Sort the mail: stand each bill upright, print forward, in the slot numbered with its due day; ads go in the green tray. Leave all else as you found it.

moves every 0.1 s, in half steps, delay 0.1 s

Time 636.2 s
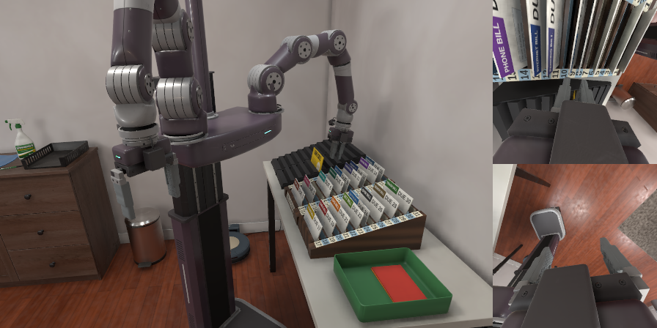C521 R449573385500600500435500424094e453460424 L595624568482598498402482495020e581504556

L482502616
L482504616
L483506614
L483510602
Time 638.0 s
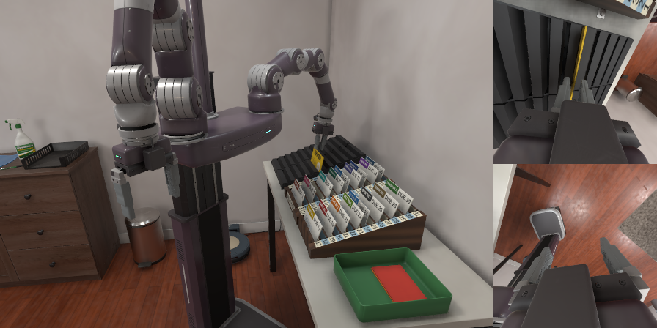C521 R449573385499600500435499424094e453460424 L588629612482598499402481495020e569519580

L494512498
L492528498
L490536497
L492532498
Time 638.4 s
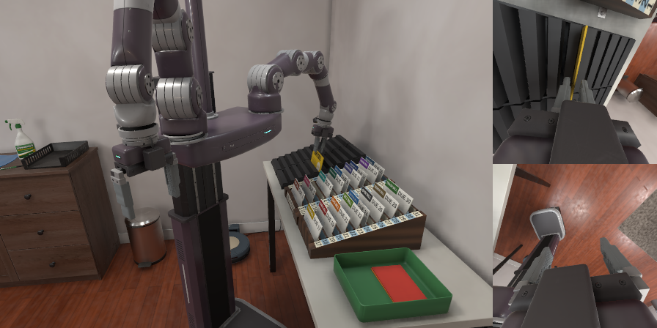C521 R449573385500600500435499424094e453460424 L588633612481598498402481495020e569522580

L494520498
L496508499
L496502499
hold
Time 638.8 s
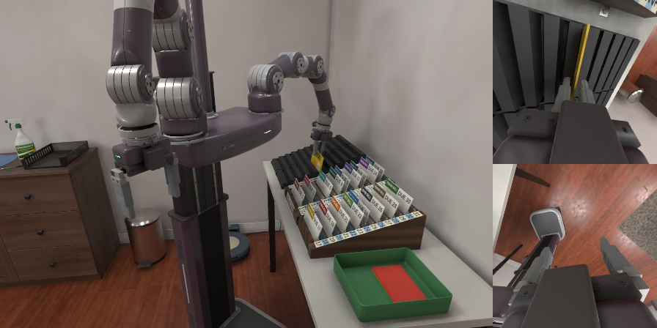C521 R449573385499600500435499424094e453460424 L587637612481598498402481495020e569526581

hold
L501498498502500501480
hold
hold
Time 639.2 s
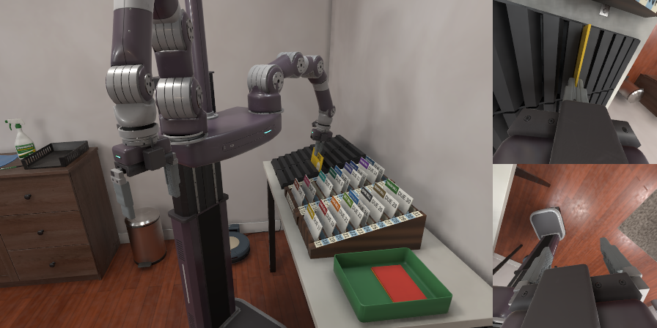C521 R449573385499600500435499424094e453460424 L587637612481598499402481495002e569526581

hold
L499496497
L501484498
L504466499
L509440499
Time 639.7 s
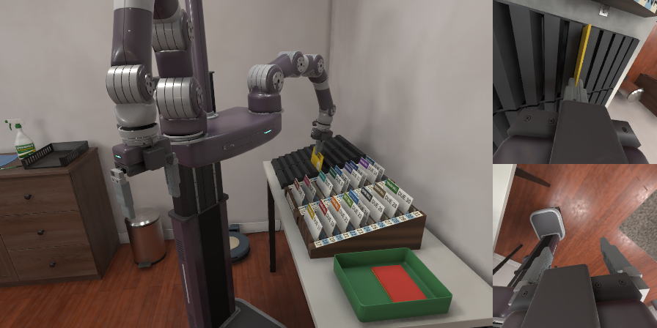C521 R449573385499600500435499424094e453460424 L587635612481598499402481495002e569525581

L514418494
L515412473
L512418447
L509436419
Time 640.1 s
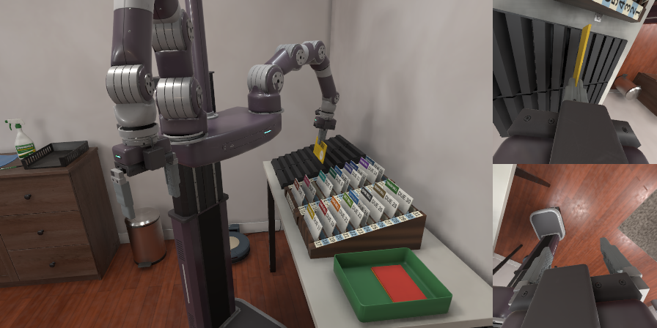C521 R449573385499600500435499424094e453460424 L590619608482598500402482495002e569512577

L507458399
Re498500499 L504476388e521446448
L501486383
L499494382
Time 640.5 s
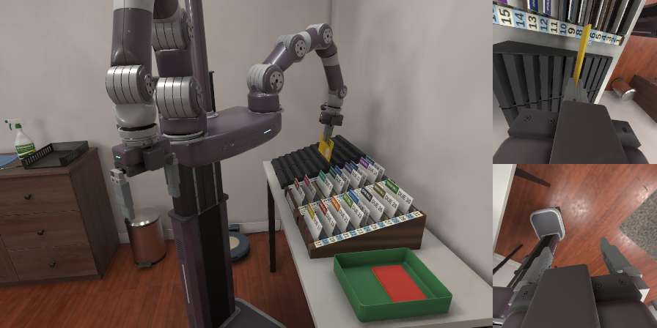C521 R449573385499600500435499424094e453460424 L592611588482598500402482495002e572497566

L497498382
L499498384
L499498384
L497498382
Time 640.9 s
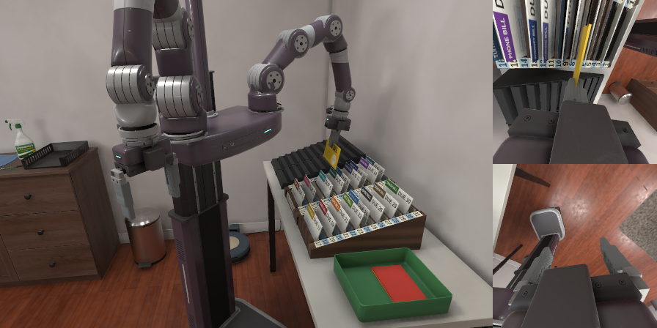C521 R449573385499600500435499424094e453460424 L592611563481598500402481495002e577491553

L499498382
L499498384
L498498386
L499498384
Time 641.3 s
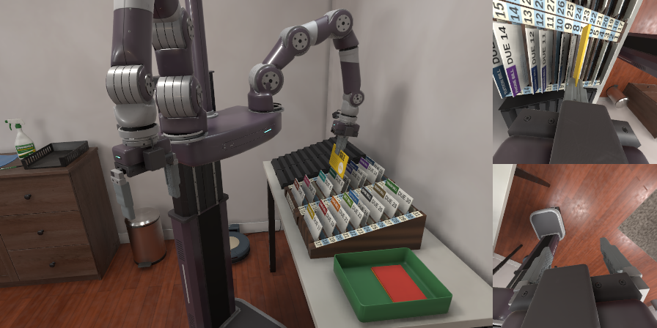C521 R449573385499600500435499424094e453460424 L592611539481598500402481495002e580488537

L498498386
L499500384
L500500387
L501500385497498495500
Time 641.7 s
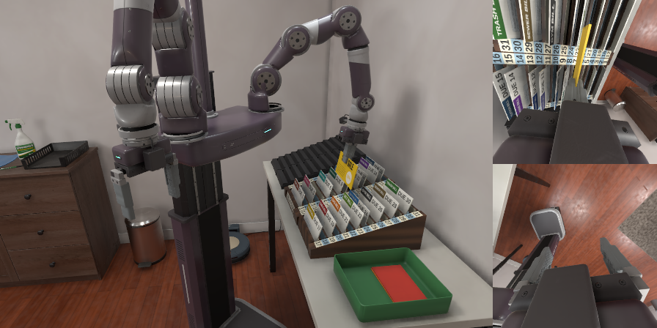C521 R449573385499600500435499424094e453460424 L592610514481598500402482495002e581488519

L502498387497498489500
L504498386498500480500
L506498387500500473500
L508498389499500470500
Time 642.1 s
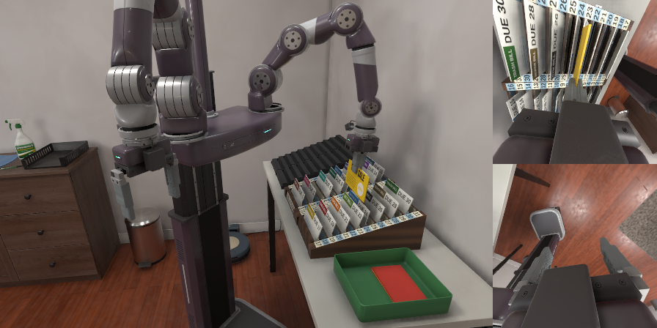C521 R449573384499600500435499424094e453460424 L593610490492600501400492495002e578487501

L506498389499500470500
L504498388499500468500
L504498388498500466500
L505498390498500466500
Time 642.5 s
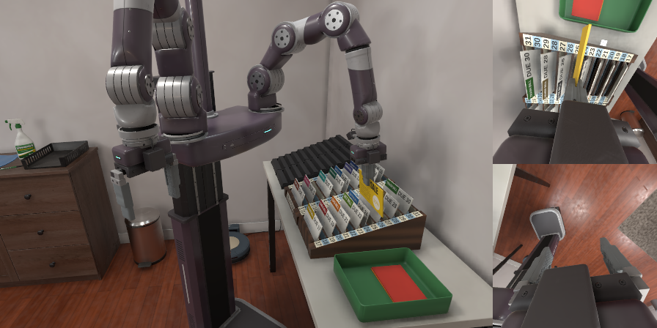C521 R449573384499600500435499424094e453460424 L595610466515599502401515495002e567488484

L508498389500500466500
L510500390501500465500
L512506388501500463500
L510522394501500463500
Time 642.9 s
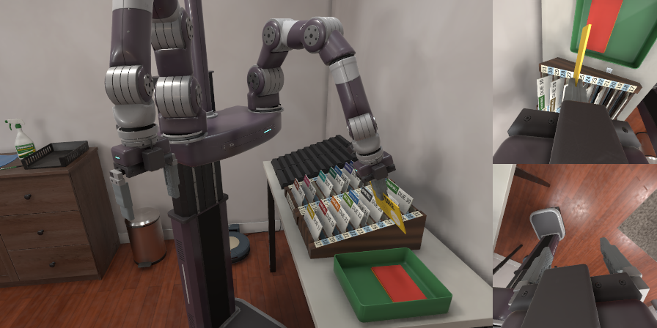C521 R449573384499600500435500424094e453460424 L597610443540592503408540495002e553498474

L510540402501502465500
L508560421500502466500
Re501500498 L508576440500502466500e475624452
L508582463500502466500
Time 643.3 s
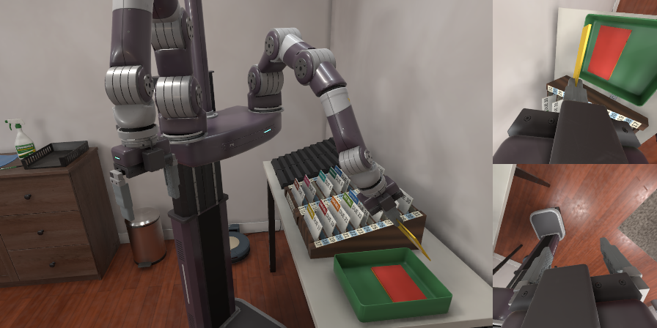C521 R449573384499600500435500424094e453460424 L598620423561579505421561495002e546517462

L504578480501502471500
L502558494500500481500
L499540502
L499520504
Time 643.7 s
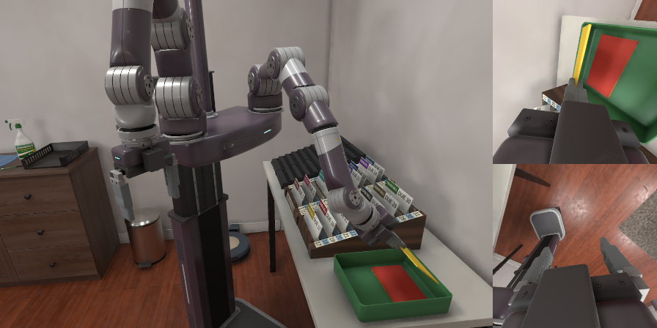C521 R449573384500600500435500424094e453459424 L599634419574567505433574496002e541540457

hold
hold
L501500503
hold
hold
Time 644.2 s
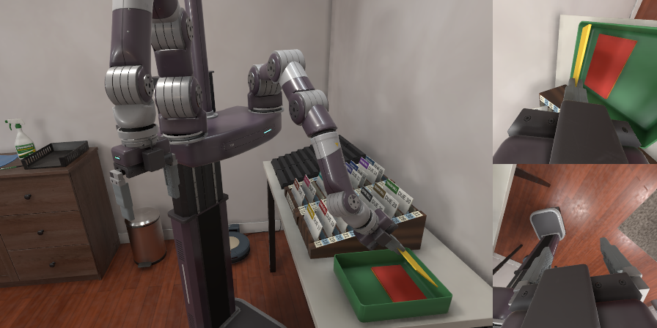C521 R449573384500600500435500424094e453459424 L599636419574567505433574496002e541543457

L499510504
L499526504
L501546503
L501560503
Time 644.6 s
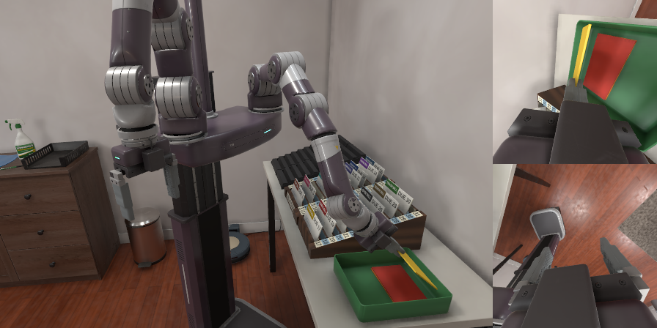C521 R449573384500600500435500424094e453459424 L599639419574567505433574496002e541546457

L501560504
L501552504498500499500
L501534504
L501520504498500499540
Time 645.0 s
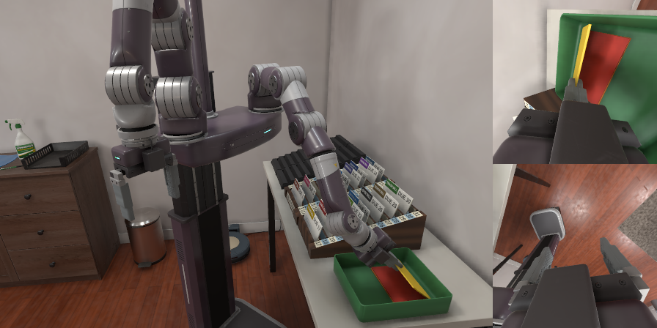C521 R449573384500600500435500424094e453459424 L600651419574567506433574495002e541560458

L501508503500500500540
L499500502500500500540
L499498502500500500524
hold
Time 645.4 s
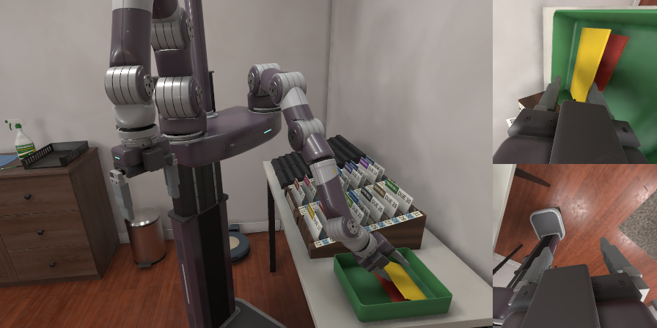C521 R449573384500600500435500424094e453459424 L600654419574567506433574495053e541563459

hold
hold
L493498502
L485498502
L477492501
